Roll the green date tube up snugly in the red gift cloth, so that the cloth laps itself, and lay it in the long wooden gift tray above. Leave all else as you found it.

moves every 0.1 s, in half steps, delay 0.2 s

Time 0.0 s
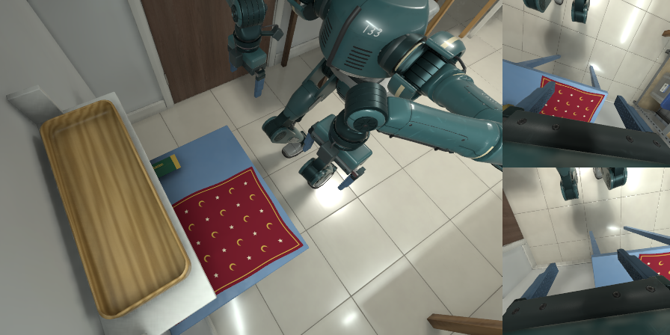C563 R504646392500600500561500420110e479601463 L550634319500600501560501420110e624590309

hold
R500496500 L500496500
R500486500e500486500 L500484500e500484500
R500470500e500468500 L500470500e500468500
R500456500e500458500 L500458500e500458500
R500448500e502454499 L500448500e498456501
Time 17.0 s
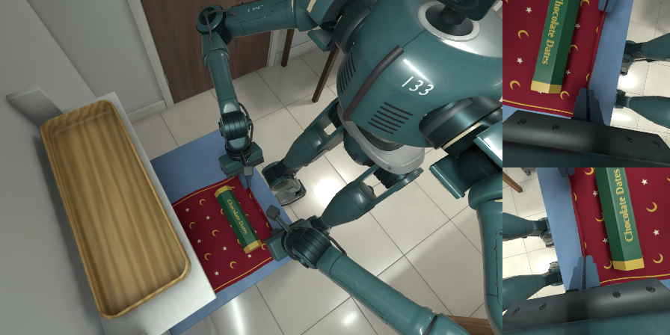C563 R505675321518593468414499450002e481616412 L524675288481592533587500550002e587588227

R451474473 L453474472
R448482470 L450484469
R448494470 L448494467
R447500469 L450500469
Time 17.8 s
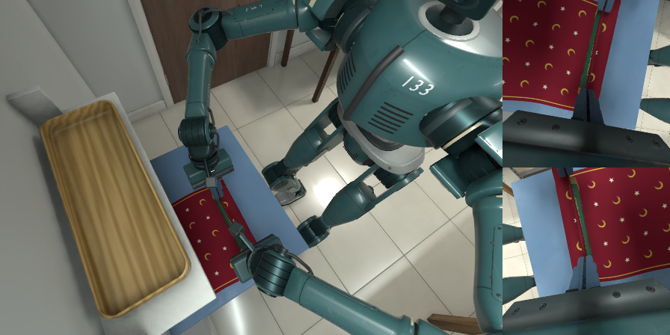C563 R486669309519593468414500450002e479613402 L505670277481592533587500550002e578589231

R478510488 L478510485
R491504497
hold
hold
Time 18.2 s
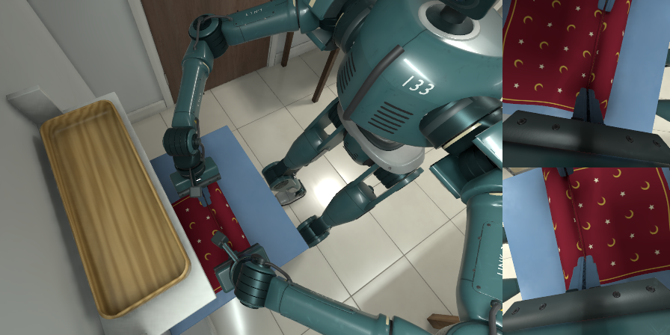C563 R480672306519593467414500450002e480614398 L499672273481593533587500550002e575591232

R493500496501500501523 L494498494500500500523
R487498493 L487496490
R484496491500500500500 L483496492
R486492492500500500513 L484492493500500500514
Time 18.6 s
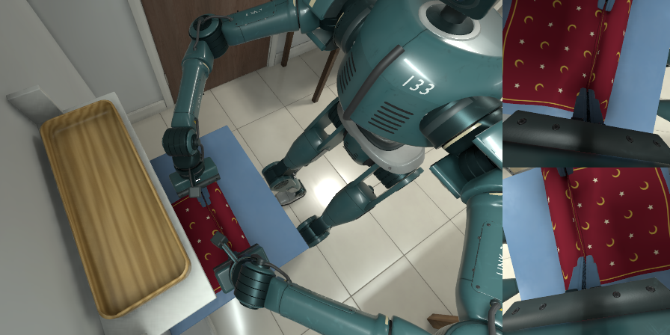C563 R478672305518593468414499450017e480614397 L498672272481593533587500550016e574591233

R494478497499500501500 L494478497499500501500
R506466503497500503540 L506466503496498504540
R516472512493500513540 L520474511491498516540
R522486521488500522537 L529488519485500524538
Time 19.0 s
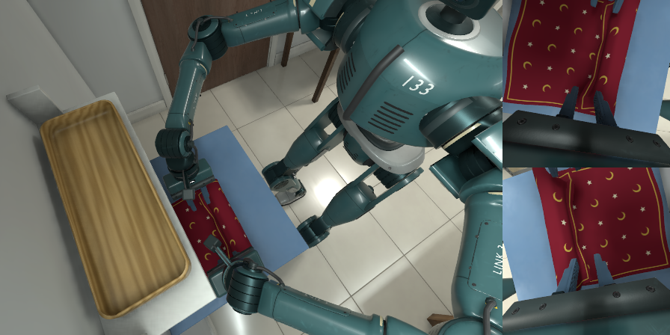C563 R477668304518593467414499450034e479612397 L496669271480593532587501550034e575589232

R528496526485500527500 L535498525482500530500
R529500530482500530500 L535500527481500532500
R530504529481498529500 L538500527481502534500
R528504523484498526494 L533498526483502533500
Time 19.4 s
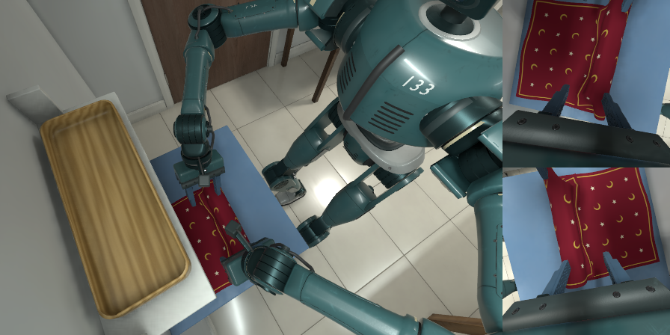C563 R481666309502591459415480451070e479611409 L502666275463591521584523549070e583584229

R522514512488500522500 L520500516489500520500
R516524501492500514500 Le504506498
R505536491496500507500
R502542483
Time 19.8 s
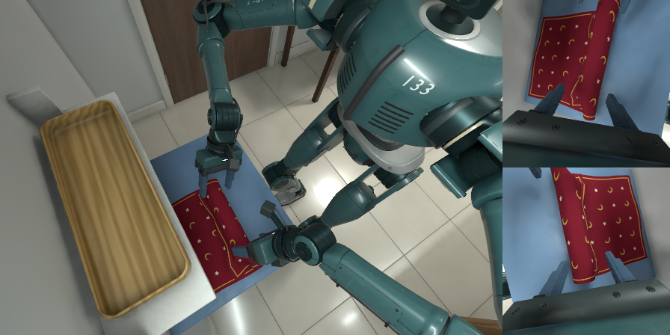C563 R487669313485585449421459454069e481615415 L508666280447584513578542546077e588587227

R501546479
R499544480e504516479
R498526487
R498508496
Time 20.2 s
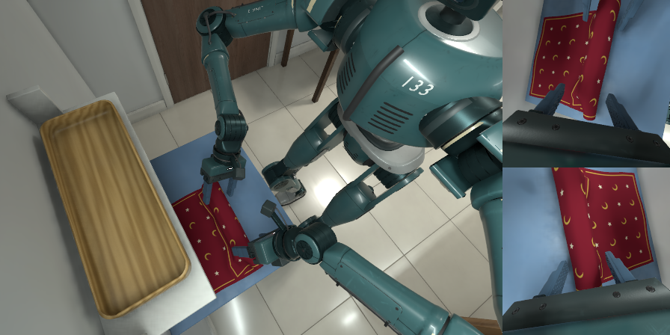C563 R487678309485584448422458454069e483620411 L508666280447584513578542546077e588587227

hold
R499504499499500501470
hold
hold
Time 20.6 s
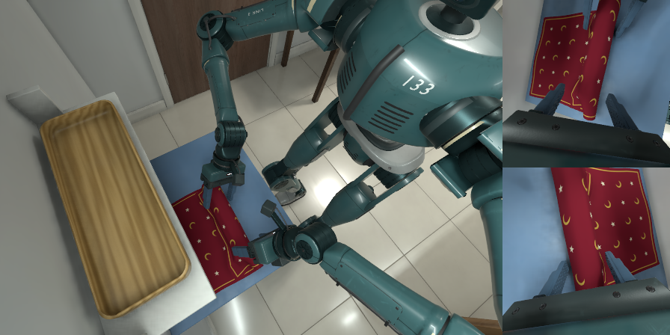C563 R487678309485584449422458454069e482620410 L508666280447584513578542545077e588587227

hold
hold
hold
hold
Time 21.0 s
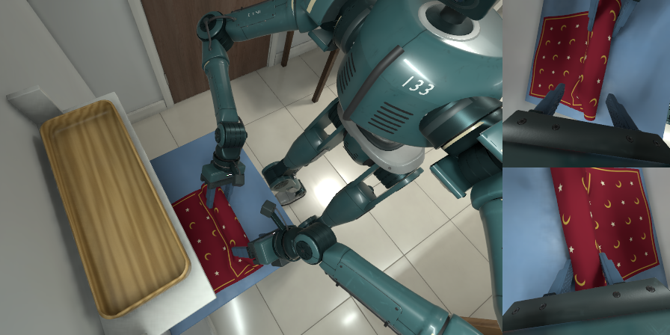C563 R487679308484584448422457455047e483620410 L508666280447584513578542545077e588587227

hold
R501500501508500486500 L496508502500500500490
R501498501518500470500 L492516503
R501498501522500465500 L490522505
R501498501522500465500 L492522506
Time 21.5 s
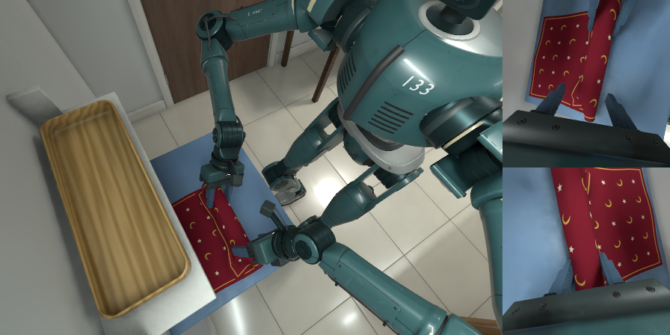C563 R487679309493588453418468453047e481618408 L507668280447584513578542546067e586588227

R504498501520500464500 L493520504
R504498501520500464500 L492520503
R503498500520500467500 L490520505
R501500501520500467500 L490520505
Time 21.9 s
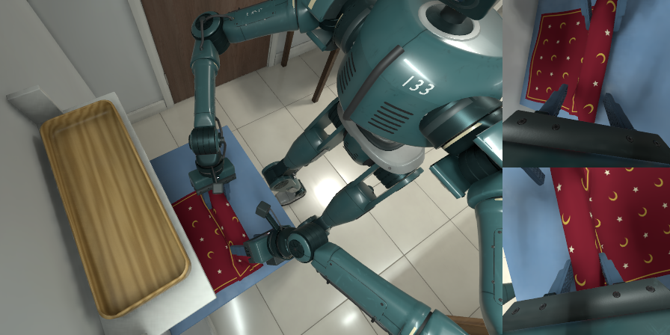C563 R488678309520593468414501450047e480616402 L505673281447584513578542546067e584591228

R501500501519500466500 L492520503
R503500503519500466500 L492520503e486508506
R504500501522500465500 L492520506
R503500500519500468500 L492518503
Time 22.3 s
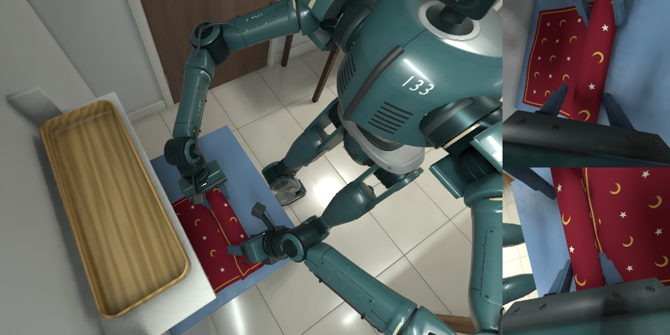C563 R488678309540589480417527451047e481617393 L503677282447584513578542546067e581594230

R503500500511500480500 L496512502
R501500501
hold
R499500501500500500520 L500500500500500500473
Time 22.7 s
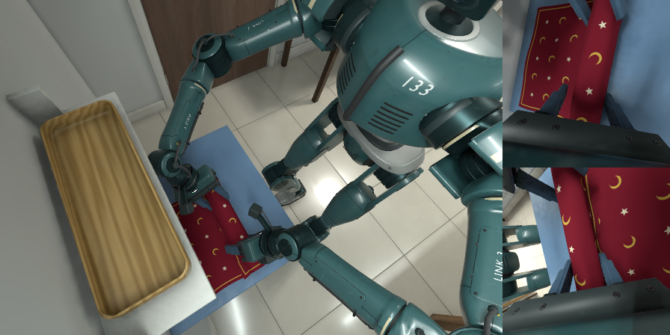C563 R489678309554583488422544454047e482618386 L502679282447584513578542546067e579595230

hold
hold
hold
hold
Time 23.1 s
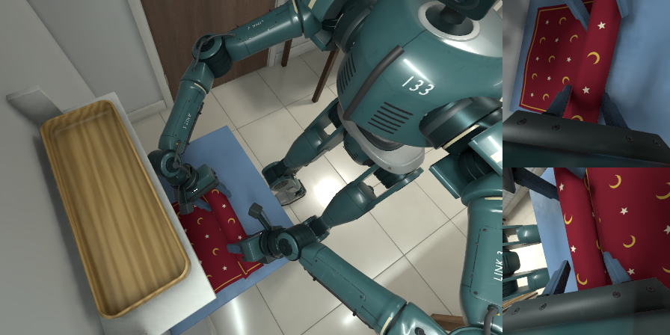C563 R488678309554583488422544454067e482618386 L502679282447584513578542546047e579595230

hold
R500502500499500504500 L500500500501500499500
R499502499492500514500 L501500501508500486490
R496500499485500527500 L503498500515500473500
R499498499480500533500 L503496500519500466500e473468511
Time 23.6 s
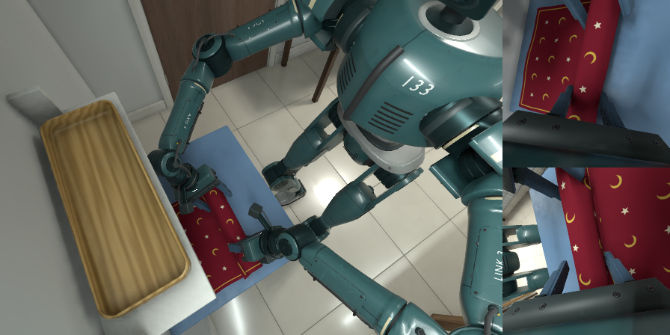C563 R488678309552585487421541454067e482618388 L502679282449585514579540546047e578593231

R499498499478500535500 L501496501520500464500
R497500497481500534500 L503496503522500465500
R497500497481500534500 L503496503520500467500
R499500499480500533500 L503498503522500465500
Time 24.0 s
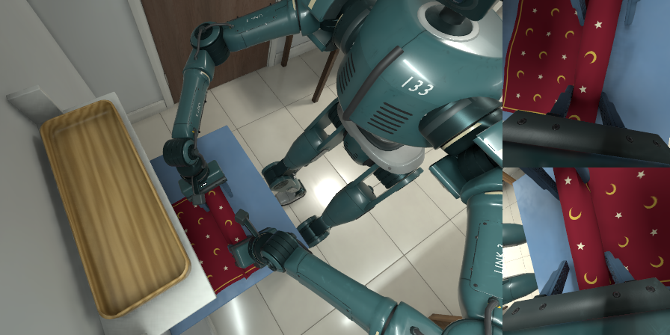C563 R488678309530592474414514450067e480616398 L503679282471592526586513550047e573589233

R499502499480500533500 L503498503522500465500
R499504499480498533500 L503498503522500465500
R499504499480498533500 L503498503520500467500
R499504499481500534500 L501500501520500467500
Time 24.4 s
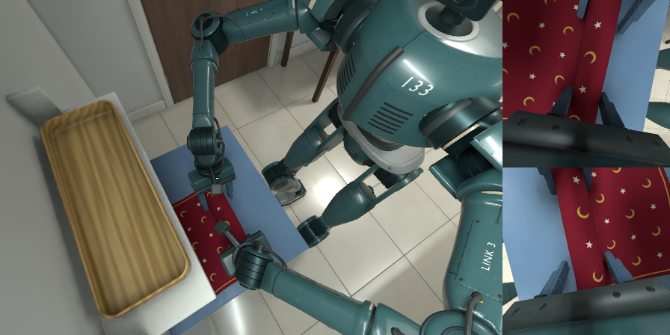C563 R487678309506592461414485450067e480616405 L503678283495592540585484549047e569595236

R499502499481500532500 L501500501519498468500
R499502499486500520500 L501500501511498480500
hold
hold
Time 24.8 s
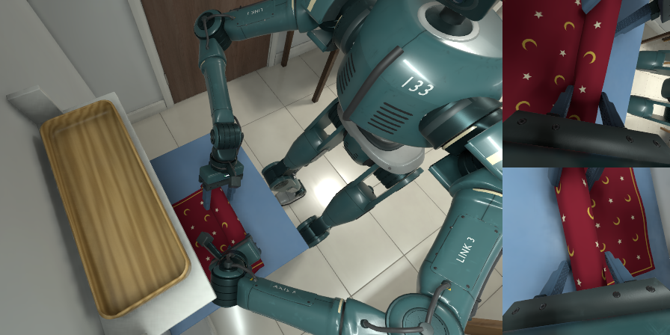C563 R487679308486585448421459454067e482619410 L504678283515584552578457546047e563601241

R497504500501500501472 L499500499500500500521
hold
hold
hold
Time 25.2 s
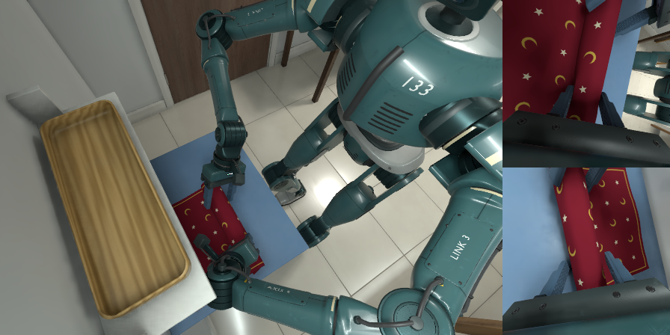C563 R487678308485584448422457454067e482619410 L504678283516583553577456546055e562601241

hold
hold
hold
hold
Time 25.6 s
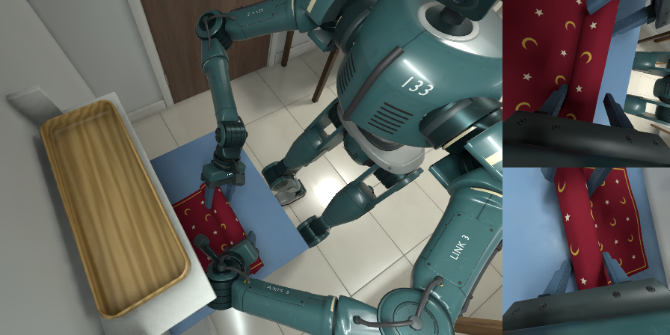C563 R487679308484584448422457454047e482619410 L504678283516583553578456546068e562601241

R500500500503500497500 L500500500500500503500
R500500500508500486500 L500502500492500514500
R500498500515500473490 L499500499484500526500
R501498501520500467500 L499500499480500533500
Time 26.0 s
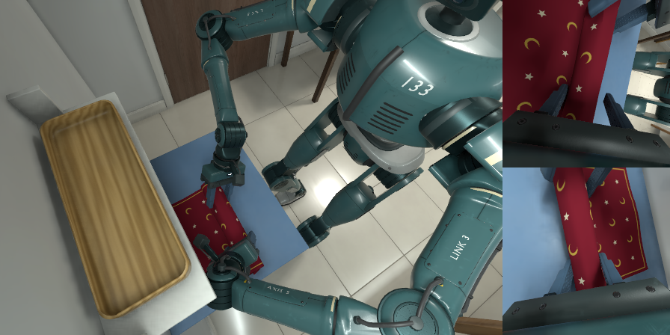C563 R487679308488586450420461453047e482618409 L503678283512585551579461547068e564600240

R503496503522500465500 L499500499480500536500
R503496503522500465500 L499500499481502534500
R501496501519500466500 L499500499480502533500
R503498500519500466500 L496502499480500533500
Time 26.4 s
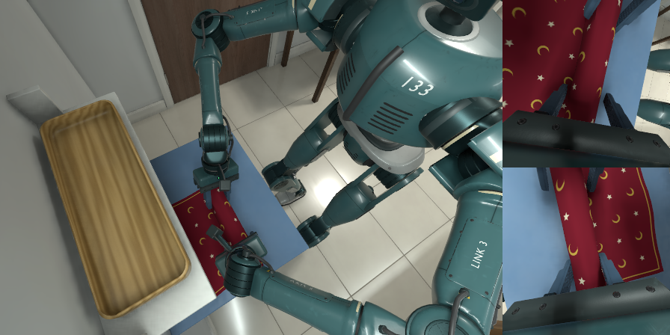C563 R487678309508592462414486450047e480615403 L503678283493592539585486550068e571594235

R501498501520500467500 L497502497481500534500
R503500500520500467500 L499502499481500534500
R504500501519502466500 L499504499480500533500
R503500503519502466500 L497504500478500535500
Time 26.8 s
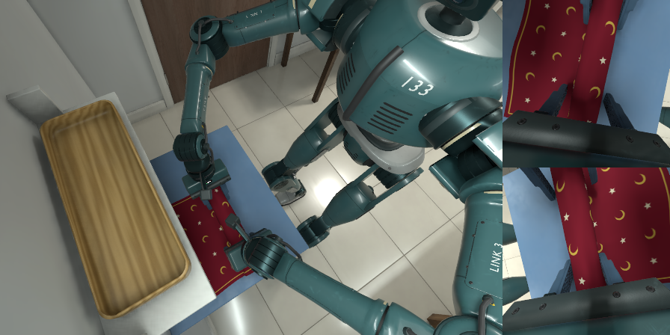C563 R488678309531592476415516450047e480616395 L503679282469592525586515550068e574589233

R501500501519500468500 L497504500483500533500
R503500500512500481500 L497500500489500523500
R501500499504500493500
L497500497
